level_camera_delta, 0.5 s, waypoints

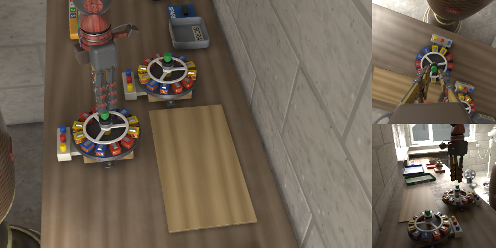R -159 830 878, 0 100 0, -51 0 86, 26. Camera 984, 3 72 70, 100 -4 0

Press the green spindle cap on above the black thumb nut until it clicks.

R500443501500500500524
